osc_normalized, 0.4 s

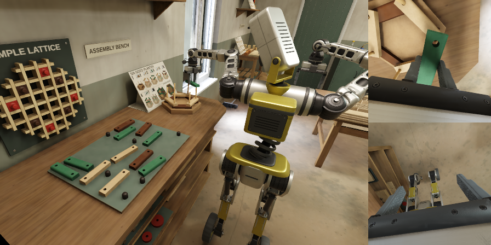R 378 -141 295, 0 0 -100, 0 -100 0, 110. L 375 581 178, 0 0 -100, 87 -50 0, 35. Base. Camera -909 -13 632, 78 39 -49, 46 -88 3

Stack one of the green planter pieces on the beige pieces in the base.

[0.000, 0.000, 0.000, 0.000, 0.000, 0.000, -1.00, 0.005, 0.009, -0.085, 0.000, 0.000, 0.000, 0.53, 0.000, 0.000, 0.000]
